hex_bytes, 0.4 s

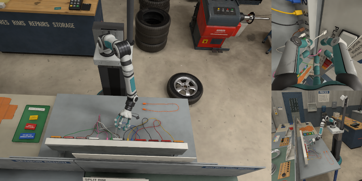R -66 1364 538, -35 55 -76, -72 -67 -16, 49, tips 0 -33 146, 31 -11 146, 19 26 146, -19 26 146, -31 -10 147. Base. Camera 2393, 3 84 54, 100 -4 0

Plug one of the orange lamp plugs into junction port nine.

5FB6CC6016995959F3AFD800800800800800800800800800800800800800800800800800800
